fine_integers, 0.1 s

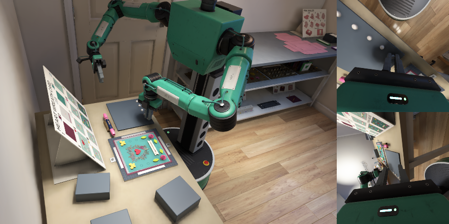R 487 -282 944, 29 85 -44, -15 -41 -90, 31. L 431 56 881, 0 -1 -100, -20 98 -1, 10. Base. Camera 1092 727 1666, -61 -50 -62, -71 69 14
48693,-28192,94411,-20007,3374,-1993,3123,43119,5576,88100,3226,-31245,132,1028,0,0,0

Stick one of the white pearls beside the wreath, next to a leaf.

48684,-28204,94417,-20018,3371,-2009,3123,45038,6631,90031,2816,-31275,113,778,-3,-9,-1
